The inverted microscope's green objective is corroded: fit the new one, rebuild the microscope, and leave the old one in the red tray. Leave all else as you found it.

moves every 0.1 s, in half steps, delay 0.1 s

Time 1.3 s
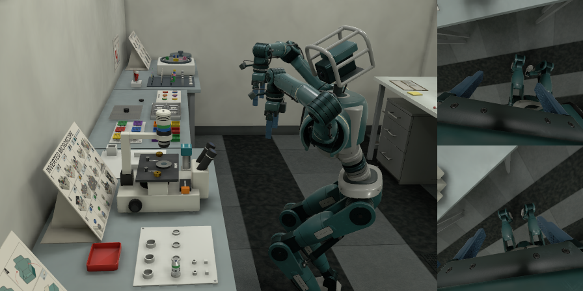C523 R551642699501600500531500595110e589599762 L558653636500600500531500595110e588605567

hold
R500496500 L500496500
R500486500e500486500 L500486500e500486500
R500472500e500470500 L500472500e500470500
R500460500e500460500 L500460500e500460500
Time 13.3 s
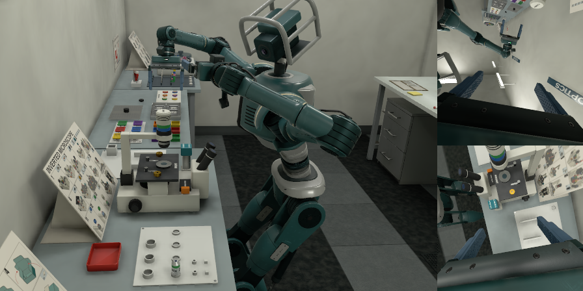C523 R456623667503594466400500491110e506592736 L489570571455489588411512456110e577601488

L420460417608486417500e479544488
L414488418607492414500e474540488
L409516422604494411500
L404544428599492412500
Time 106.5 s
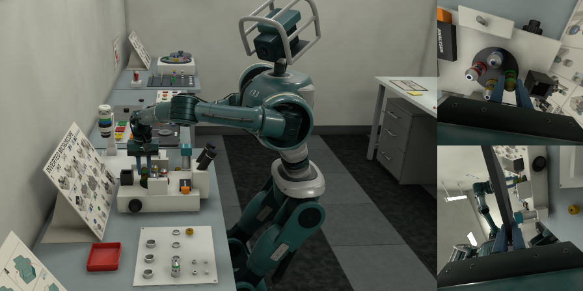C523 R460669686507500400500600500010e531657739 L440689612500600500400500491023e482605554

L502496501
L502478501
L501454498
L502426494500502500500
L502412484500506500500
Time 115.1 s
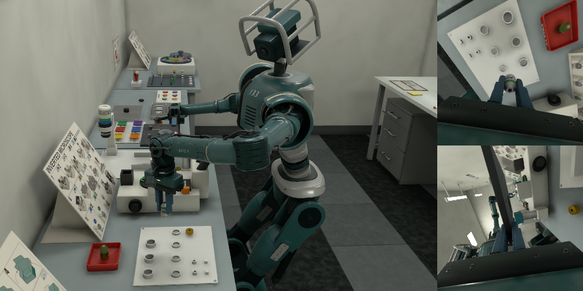C523 R460669686507500400500600500010e531657739 L465679540500600500411500546023e523608493

L468458594500464500500
L466460593500464500500
L466466593500468500500
L466472595500472500500e433476567
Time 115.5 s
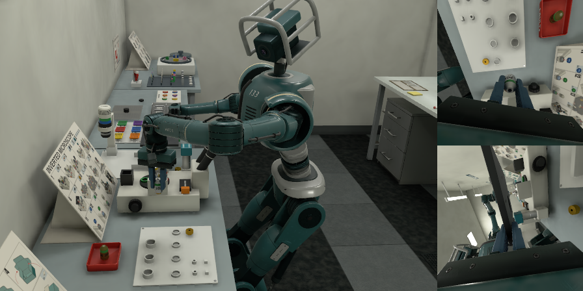C523 R460669686507500400500600500010e531657740 L458671561500600500402500521023e507603505

L464480596500478500500e436478572
L462484597502484501500e440486577
L461492599502492501500
L460498598
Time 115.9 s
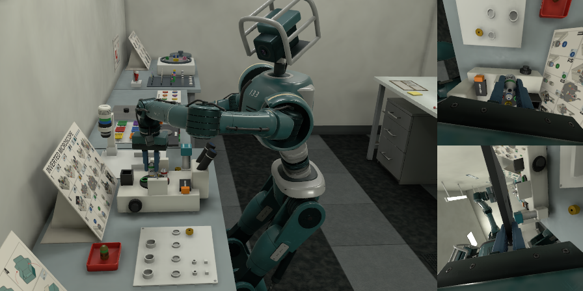C523 R460669686507500400500600500010e531657740 L450668583500600500400500509023e494600522

L460502598500500500500
L461504596
L467522588e468514587
L475540574
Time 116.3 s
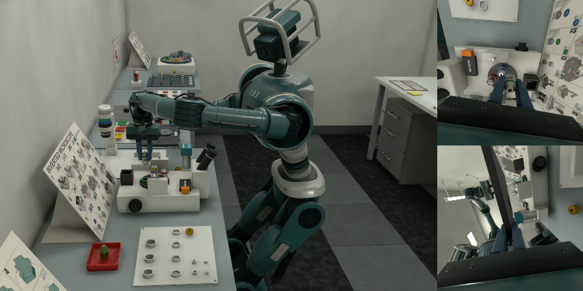C523 R460669686507500400500600500010e531657740 L442670604501600500400501509023e484603542

L486544550
L494538528
L498520509
L502506501
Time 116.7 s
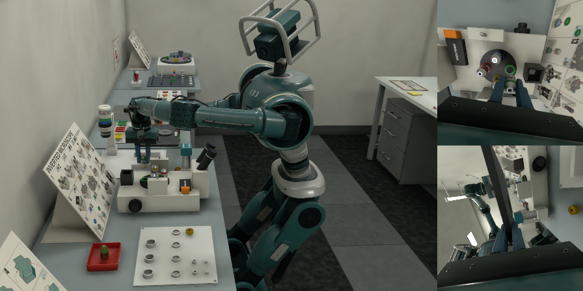C523 R460669686507500400500600500010e531657739 L440678612501600500400501509023e482607550

hold
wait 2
L500498500
L500506500
L501522498
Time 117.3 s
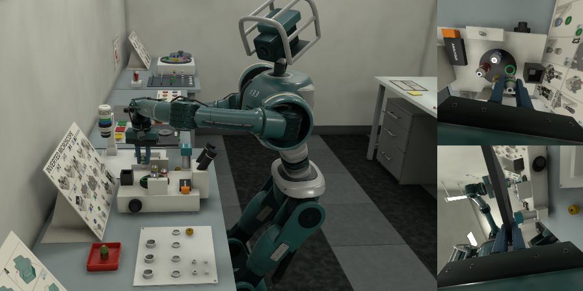C523 R460669686507500400500600500010e531657739 L440678612501600500400500509023e482608550

L501536498
L501544498
L501540498
L501528498499498502500
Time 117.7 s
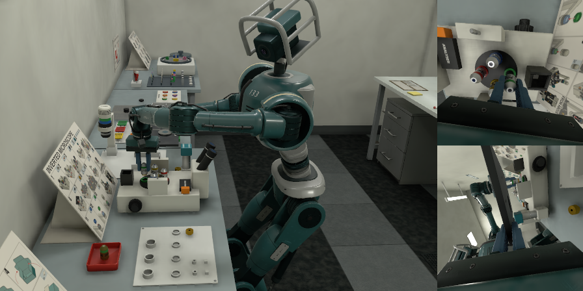C523 R460669686507500400500600500010e531657739 L440687612501600500400501509023e481613551

L500518500
L500514500e499504504
L500510500e500498503
hold
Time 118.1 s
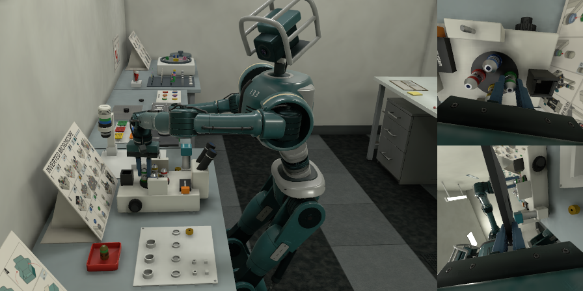C523 R460669686507500400500600500010e531657739 L440690612500600500400500508023e481614551

hold
hold
hold
L497502500500546500500
L497502500502592501500
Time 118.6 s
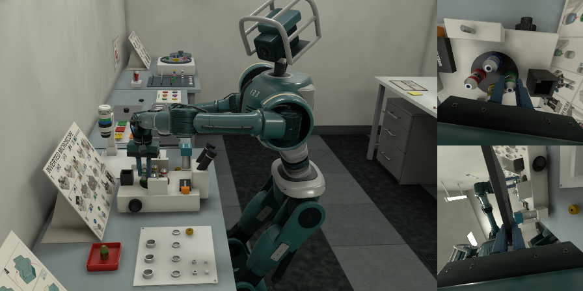C523 R460669686507500400500600500010e531657739 L440690612500600500401500513023e481614551

L498502499503608500500e500508497
Re500506497 L500502500503610500500
Re500508497 L500502500502610501500
Re501508496 L500502500502610501500
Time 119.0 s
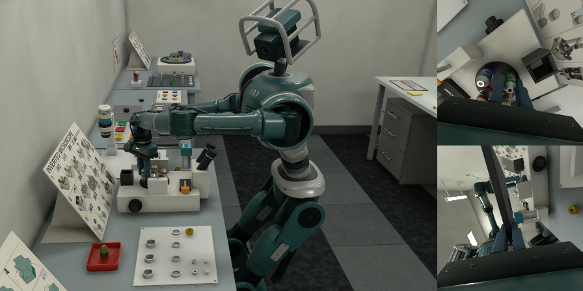C523 R460670686507500400500600500010e531657740 L440690612500600500441500580023e481615551

L501502498503610500500
L501502498503610500500e500506497
L501502498502610501500
L500502497502610501500e500502497
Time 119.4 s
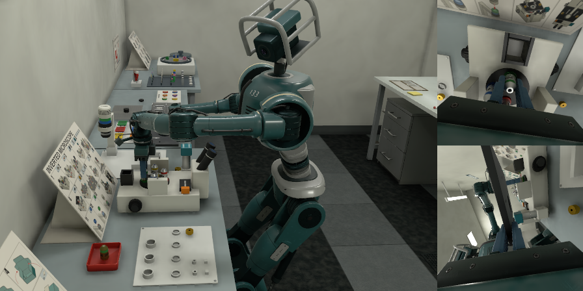C523 R460669687507500400500600500010e531657740 L440690612500600500519500598023e481617551

L501502496501608498500
L501502496501608498500
L501502496503610500500e499502494
L499502494503610500500
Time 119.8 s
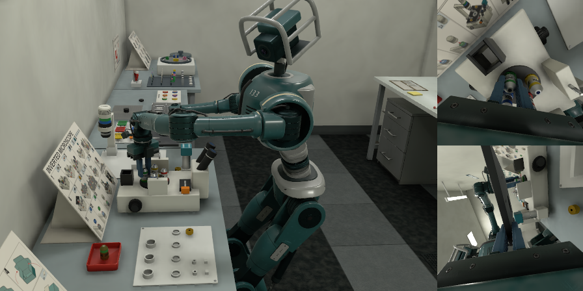C523 R460669686507500400500600500010e531657740 L440690612500600500590500544023e481617551

L499502494501610498500
L499502494500608500500e501502496
L498502493500608500500
L498502493500610500500
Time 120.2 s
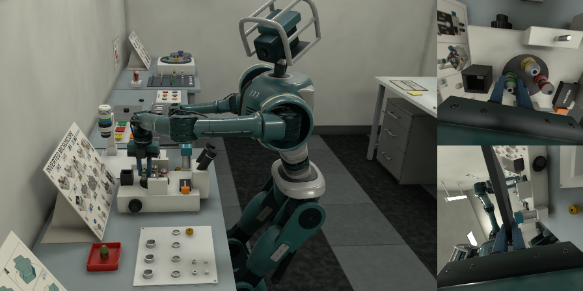C523 R460669686507500400500600500010e531658740 L440690612500600500596500473023e481618550

L496502495502608501500e501502496
L496502495503608500500
L496502495502610501500e501502496
L496502495502610501500
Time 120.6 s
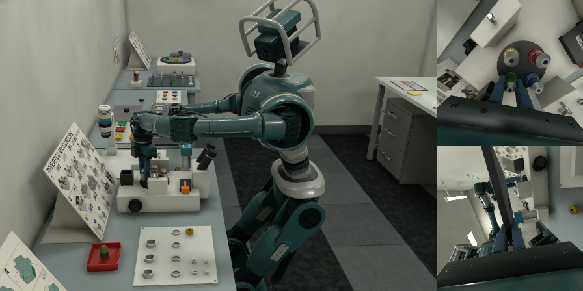C523 R460669686507500400500600500010e531657740 L441690612500600500546500411023e481619550

L495502496502610501500e499500502
L495502496502610501500
L495502496502608501500
L495502496502602501500e501506496
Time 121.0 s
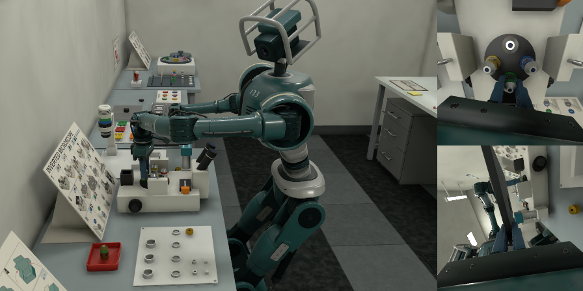C523 R460669686507500400500600500010e531657739 L441691612500600499465500406023e481619550

L496502499503564500500
L496502499
L496502499503504500500
hold
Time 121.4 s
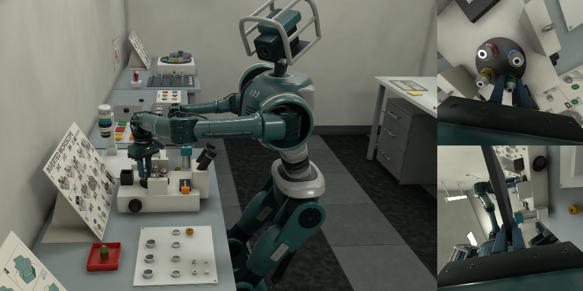C523 R460669686507500400500600500010e531657740 L440691612500600499432500426023e481619550

hold
L496500499502498501510
L496498499502492501500
L498498499501456498500
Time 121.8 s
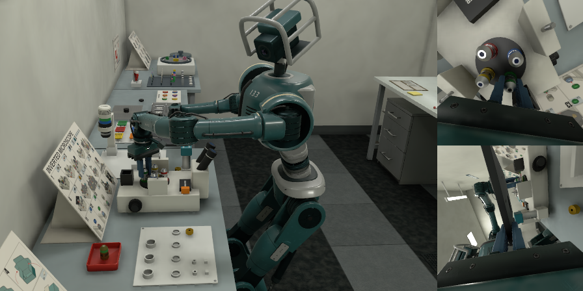C523 R460669686507500400500600500010e531657740 L440691612500600499433499426032e481619550

L503498500501416498500e499492502
Re499504494 L502500501500398500500
Re499506494 L502500501500396500500
Re500508497 L500500500500396500500
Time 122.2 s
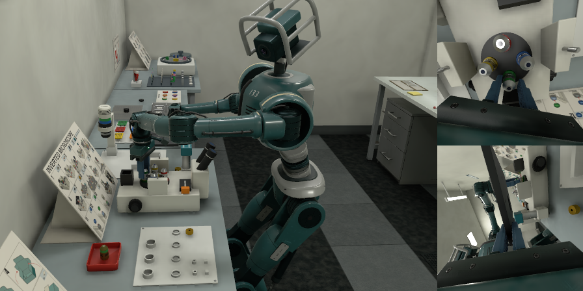C523 R460669686507500400500600500010e531657739 L440691612500600500498500400033e481618550

Re500508497 L501498498498394499500
Re501506496 L501498498498396499500
Re499506494 L500498500499396502500
L500500500500394500500
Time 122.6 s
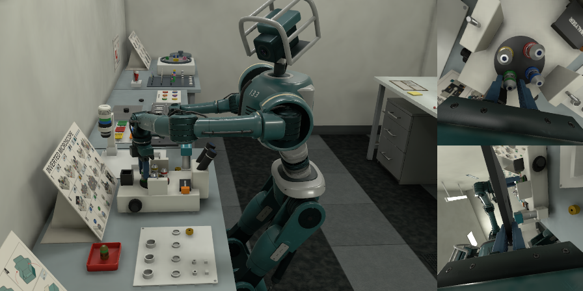C523 R460669686507500400500600500010e531657740 L440690612500600500562500421033e481617550

L500500500498394499500
L501500498498396499500
L502498501500396500500
L502500501500396500500e500494500
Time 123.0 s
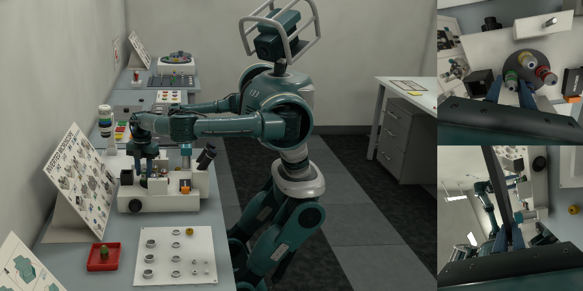C523 R460669686507500400500600500010e531657740 L440690612500600500599500490033e481618550

Re501506496 L501500498498396499500
Re501506496 L501498498498396499500
Re501506496 L501500498498394499500
Re500506497 L500500500500396500500
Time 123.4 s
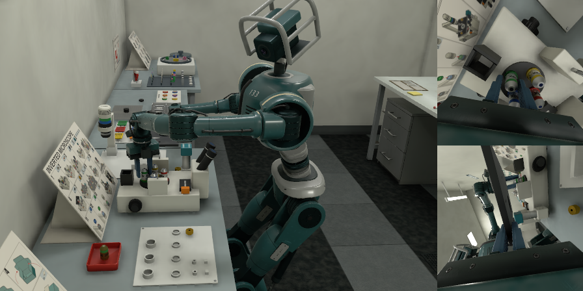C523 R460669686507500400500600500010e531657740 L440690612500600500577500563033e481616550

Re501508496 L500498500500394500500
L500498500500394500500
L500498500498396499500
L502500501498396499500
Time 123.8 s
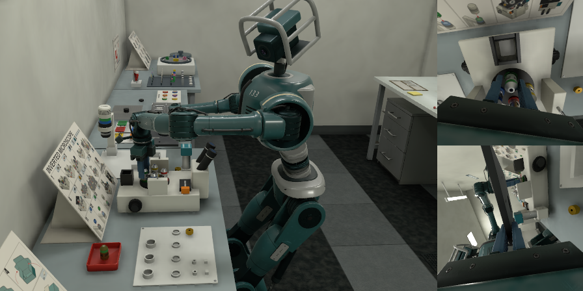C523 R460669686507500400500600500010e531657740 L440690612500600500508500600033e481616551

Re499508494 L502500501500396500500e499494502
L503500500500396500500
L501498498500394500500
L501500498498396499500e499494504
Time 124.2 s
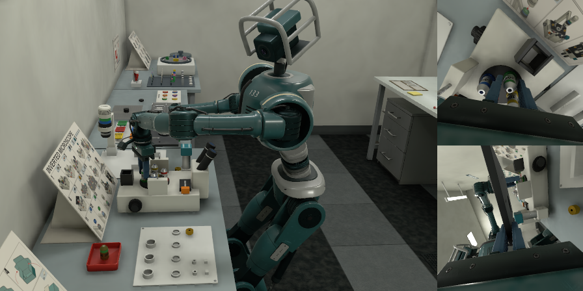C523 R460669686507500400500600500010e531657739 L440690612500600501428500569033e481615550

L500500500498404499500
L500498500500440500500
L501498498500478500500
hold
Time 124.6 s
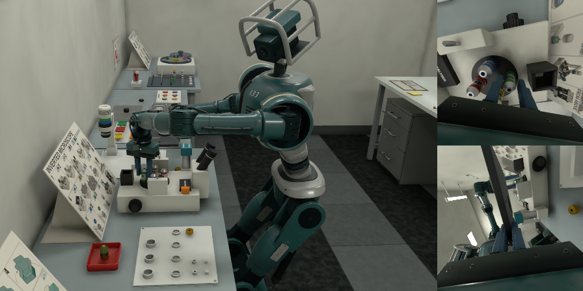C523 R460669686507500400500600500010e531658740 L440690612500600500404500529033e481614551

L500500500500500500481
hold
hold
hold
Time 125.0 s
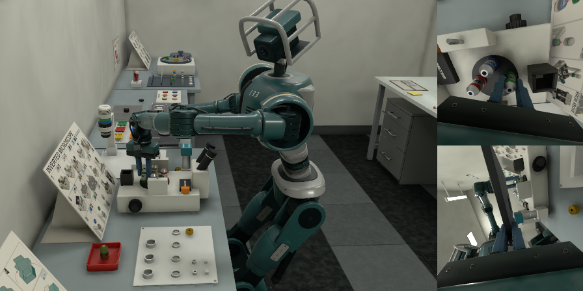C523 R460669686507500400500600500010e531658740 L440690611501600500404501529023e481614551

L499500502500508500500
L499500502502544501500
L499500502502584501500e500502500
L500500500502602501500
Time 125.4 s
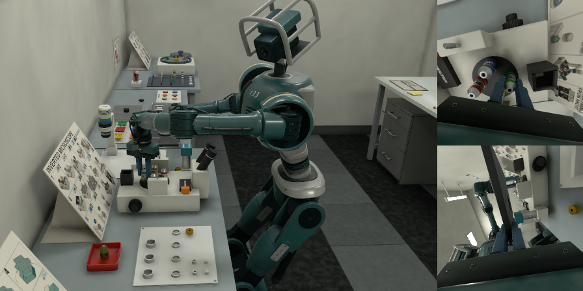C523 R460669686507500400500600500010e531657739 L440690612501600500413500549023e481615551

L500500500502606501500
L500500500502604501500e500502500
L501500498502604501500
L501500498502604501500
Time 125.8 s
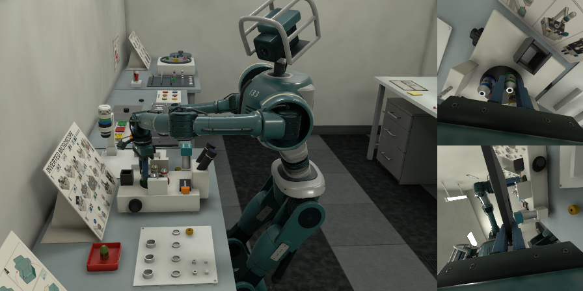C523 R460669686507500400500600500010e531657739 L440690612500600500474500597023e481616551

L501500498502606501500e500504497
L502500497503606500500
L502500497503606500500
L501500496503604500500e499502494
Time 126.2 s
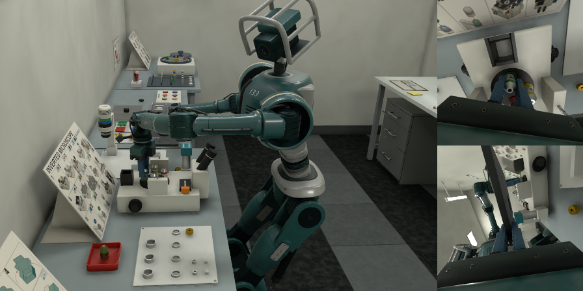C523 R460669687507500400500600500010e531657739 L440690612500600500551500586023e481617551

L501500496503604500500
L501500496503604500500
L499500494503606500500e501500493
L499500494503604500500
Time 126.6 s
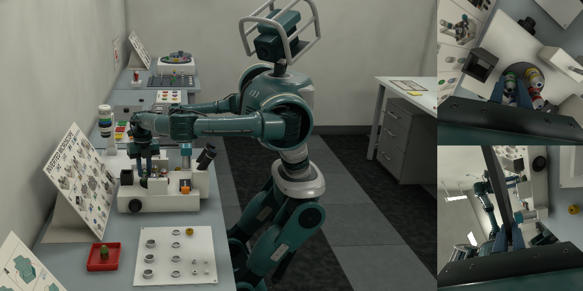C523 R460669686507500400500600500010e531658740 L440690612500600500597500524023e481617551

L498500493500604500500
L498500493500604500500e502500494
L498500493502604501500
L498500493502604501500
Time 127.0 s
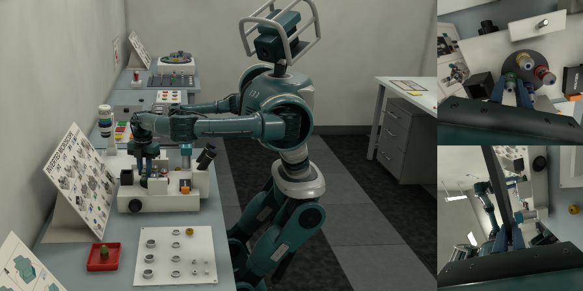C523 R460669686507500400500600500010e531658740 L440690612500600500585500447023e481618550

L495500494502604501500e501502496
L495500494502604501500e499496502
Re499502494 L494500495502604501500
L494500495502604501500
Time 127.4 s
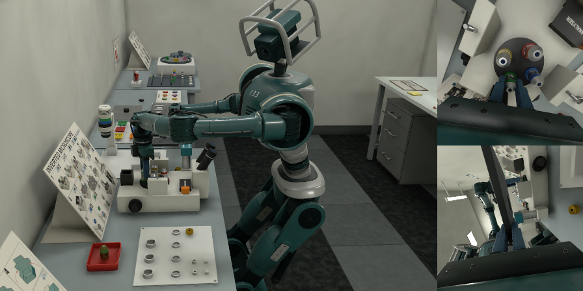C523 R460669687507500400500600500010e531657739 L441690612500600500522500402023e481618550

L495500496502604501500
L495500496502604501500e501502496
L494500498503598500500
L494500498503560500500
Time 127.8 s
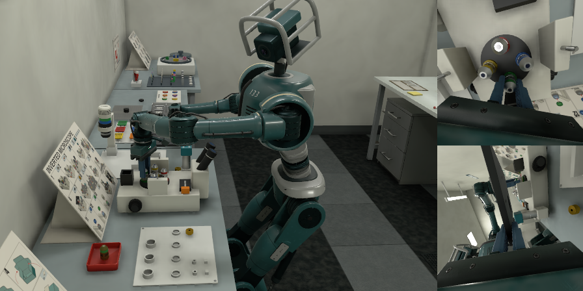C523 R460669686507500400500600500010e531658740 L441690612501600499439500420023e481619550

hold
L496498499502502501500
hold
hold
L496500499502500501510
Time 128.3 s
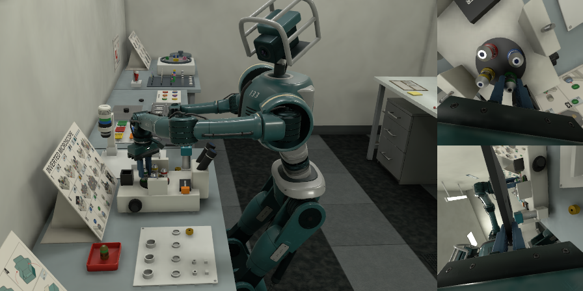C523 R460669686507500400500600500010e531658740 L441690612501600499432500427023e481619550

hold
hold
hold
L500500500502492501500
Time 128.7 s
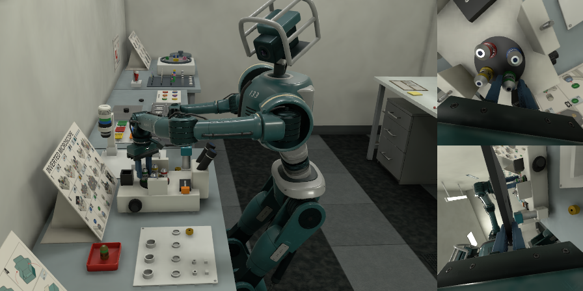C523 R460669686507500400500600500010e531658740 L440691612500600500432500427033e481620550

L500500500500454500500e501496498
L500500500500416500500
L502498501500400500500e500496500
L503498500498396499500
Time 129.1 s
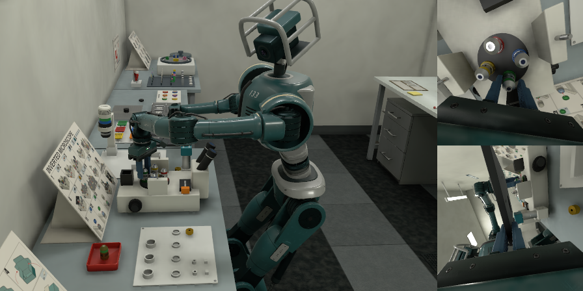C523 R460669686507500400500600500010e531657740 L440691612500600500469500405033e481619550

L501498498498394499500e500494500
L500500500500396500500
L500498500500396500500
L500498500500396500500e500494503
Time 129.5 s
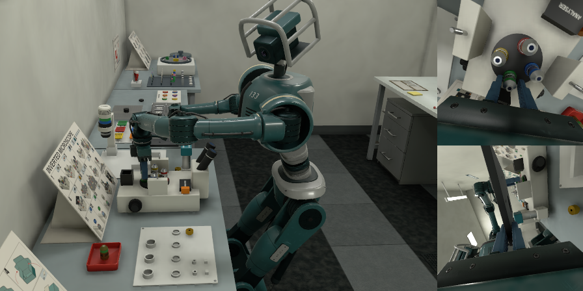C523 R460669686507500400500600500010e531658740 L440690612500600500546500411033e481619550

Re499498492 L501502498498396499500
Re499506494 L503502500498396499500
L503502500498396499500
L500496500500394500500e499492502
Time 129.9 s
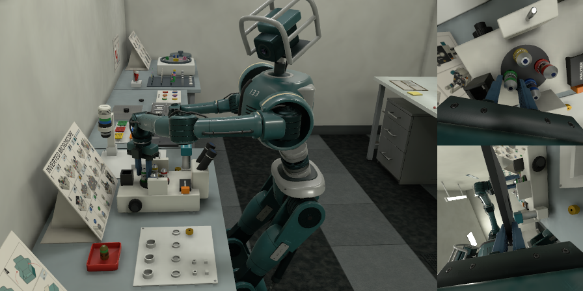C523 R460670686507500400500600500010e531657739 L440691612500600500595500470033e481618550

Re500506497 L500498500500394500500
Re500510497 L500498500498394499500
L502500501498396499500
L500498500500396500500
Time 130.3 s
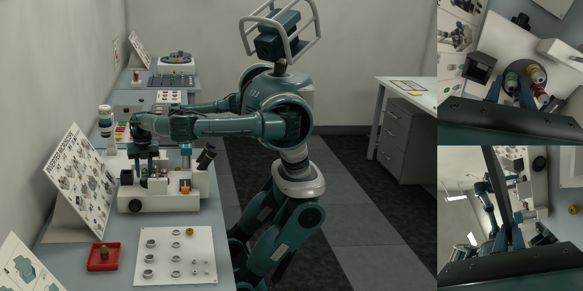C523 R460669686507500400500600500010e531657740 L440691612500600500588499547033e481617550

Re499508494 L501500498500396500500e500494500
L501500498498396499500
L502498501498394499500
L502500501500396500500e499494502
